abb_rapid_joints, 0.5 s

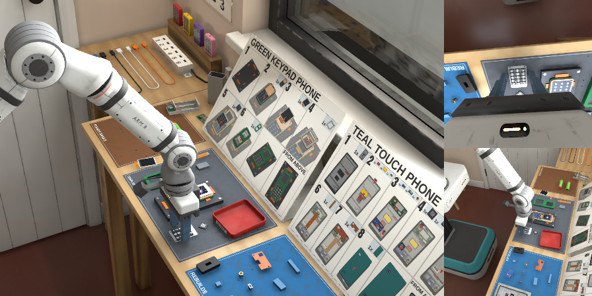R joints 9 43 100 0 37 -9, 606 -91 20, -1 0 -100, 1 100 0, 48. Torso joints 483. Camera 126 -1155 1133, 39 70 -60, 88 -48 1
MoveAbsJ [9.4,43.3,99.7,-0.1,37.4,-8.6], vmax, fine, tool0;
g_MoveTo 47.9;
Set_torso [483.4];

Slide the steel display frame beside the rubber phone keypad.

MoveAbsJ [3.0,47.3,85.1,0.0,48.0,-2.2], vmax, fine, tool0;
g_MoveTo 50.9;
